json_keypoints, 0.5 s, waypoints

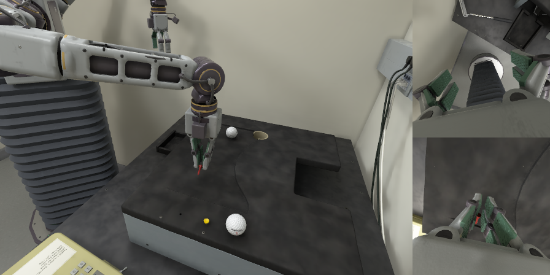R 455 -689 957, 0 0 -100, 78 -63 0, 11. L 504 -71 1134, 0 0 -100, 0 -100 0, 112. Camera 256 -1142 1328, 35 78 -52, 92 -40 3
{"right": {"points": [454.9, -688.0, 1077.2, 442.8, -678.8, 957.1, 466.8, -698.3, 957.2]}, "left": {"points": [503.7, -71.5, 1253.6, 503.6, -137.3, 1133.4, 503.5, -5.3, 1133.7]}}

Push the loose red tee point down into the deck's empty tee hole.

{"right": {"points": [413.4, -726.1, 1110.4, 409.1, -712.1, 990.5, 424.7, -734.6, 990.4]}, "left": {"points": [503.5, -71.5, 1253.6, 503.5, -137.4, 1133.5, 503.4, -5.4, 1133.7]}}
